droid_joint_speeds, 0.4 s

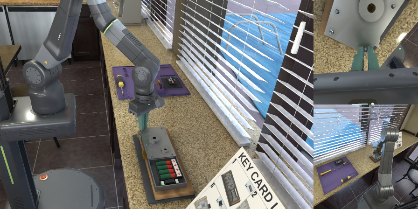R joints 31 39 89 0 52 -155, 439 -309 942, 0 0 -100, -84 -55 0, 8. Torso joints 481. Base. Camera 261 -1140 1544, 23 83 -51, 97 -24 5

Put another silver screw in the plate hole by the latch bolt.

[0.00, 0.01, 0.01, 0.00, -0.02, 0.00, 1.00, 0.000, 0.000, 0.000, 0.000]
